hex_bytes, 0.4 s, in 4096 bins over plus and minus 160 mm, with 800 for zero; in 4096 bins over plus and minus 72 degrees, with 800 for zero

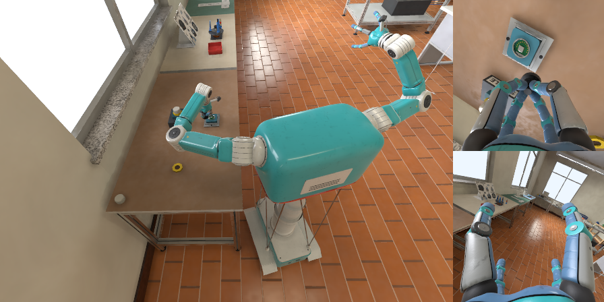R 624 458 1063, -24 7 97, 90 39 20, 126, tips 0 -73 123, 72 0 123, 0 72 123, -72 0 123. L -183 834 962, -13 95 29, 92 23 -32, 9, tips 0 11 123, 12 0 123, 0 -11 123, -11 0 123. Base. Camera 957, -5 78 62, 100 6 0

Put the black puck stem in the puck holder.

7FF801804800800800000800800800800800800800800800800800800AE582494876B7A58D5FFF8007F37F37DB8007E880081A7F381A8007E6800800800
